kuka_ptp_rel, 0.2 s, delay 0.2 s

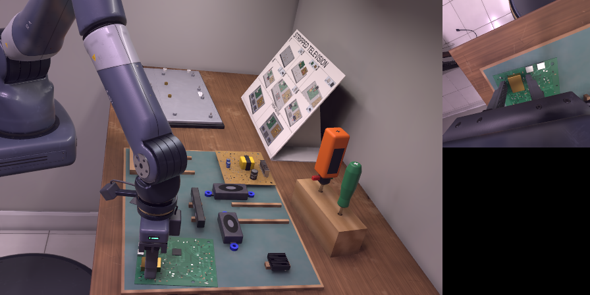R joints 76 53 80 0 47 -50, 182 -485 24, 1 0 -100, 44 90 1, 42. Torso joints 523. Base. Camera -112 -1053 635, 51 71 -48, 85 -51 14

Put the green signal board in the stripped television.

PTP_REL {A1 0.12, A2 -0.03, A3 -0.05, A4 0.01, A5 0.09, A6 -0.12}
GRIP(0.2)
